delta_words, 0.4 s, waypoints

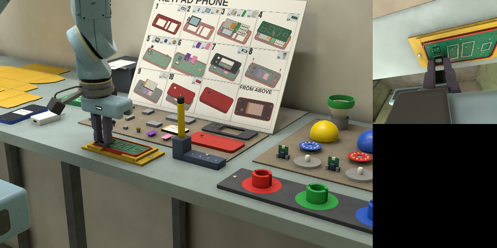R -183 394 1040, 0 100 1, 81 0 -58, 16. Base. Camera 421, -1 34 94, 100 2 0

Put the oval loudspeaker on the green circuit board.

R down 2 tipnear 1 close 1
